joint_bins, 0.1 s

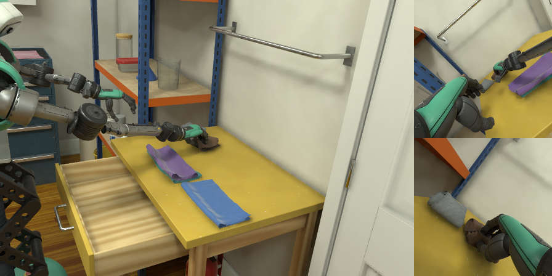R joints 69 1 -65 22 -2 -6 62, 792 -55 884, 55 14 -82, 80 20 57, 9, tips 17 40 121, 21 63 125, 4 64 125, -13 62 122, -27 63 109. L joints 64 46 -72 129 12 -76 72, 500 56 1006, 42 -6 -90, -89 14 -43, 60, tips 15 -9 125, 21 -84 126, 4 -84 125, -12 -85 122, -28 -86 109. Torso joints 283. Base. Camera 73 -1345 1515, 47 80 -38, 87 -48 7

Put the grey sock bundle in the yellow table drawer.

128 128 128 128 128 128 128 0 128 128 128 128 128 128 128 128 128 128 128 128 128 128 128 128 128 128 128 128 128 128 158 128 128 128 128 128 128 128 128 128 128 128 128 128 128 128 128 128 128 128
